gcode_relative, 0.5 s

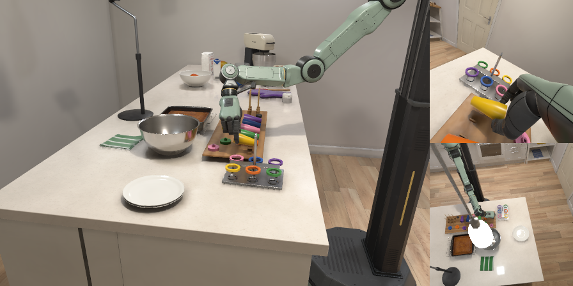R 626 303 98, -17 -1 -99, 1 100 -2, 20, tips 20 29 148, 20 83 150, 8 53 76, -14 51 68. Base. Camera 496 1556 588, 16 -91 -38, -98 -17 0

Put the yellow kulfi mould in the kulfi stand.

G91 G1 X12.7 Y52.2 Z27.0 A-5.2 B-21.8 C-6.8 S4.4
